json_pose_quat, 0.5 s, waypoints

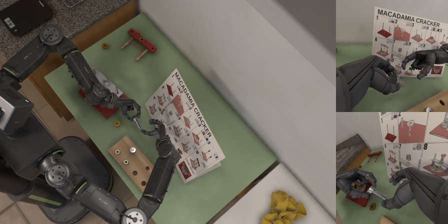R 451 -239 129, -34 82 -47, 91 17 -37, 48, tips 12 9 105, 20 69 105, 6 70 105, -8 34 56, -18 33 50. L 439 -170 132, -12 -74 -66, -99 6 12, 22, tips 12 -20 104, 21 -53 105, 5 -56 105, -9 -36 47, -18 -35 43. Base. Camera 186 -569 1550, 25 21 -94, 74 -67 4
{"right": {"position": [0.451, -0.239, 0.129], "rotation": [0.481, -0.615, -0.595, -0.189], "gripper": 0.048, "thumb": [0.012, 0.009, 0.105], "index": [0.020, 0.069, 0.105], "middle": [0.006, 0.070, 0.105], "ring": [-0.008, 0.034, 0.056], "little": [-0.018, 0.033, 0.050]}, "left": {"position": [0.439, -0.170, 0.132], "rotation": [0.337, 0.642, -0.645, 0.242], "gripper": 0.022, "thumb": [0.012, -0.020, 0.104], "index": [0.021, -0.053, 0.105], "middle": [0.005, -0.056, 0.105], "ring": [-0.009, -0.036, 0.047], "little": [-0.018, -0.035, 0.043]}, "base": [0.000, 0.000, 0.000]}

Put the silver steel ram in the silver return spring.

{"right": {"position": [0.451, -0.240, 0.129], "gripper": 0.047, "thumb": [0.013, 0.009, 0.105], "middle": [0.006, 0.069, 0.105], "ring": [-0.008, 0.034, 0.055], "little": [-0.018, 0.033, 0.049]}, "left": {"position": [0.430, -0.021, 0.196], "rotation": [0.140, 0.696, -0.697, 0.106], "gripper": 0.008, "thumb": [0.014, -0.035, 0.101], "index": [0.019, -0.046, 0.103], "middle": [0.005, -0.048, 0.102], "ring": [-0.009, -0.035, 0.047]}}
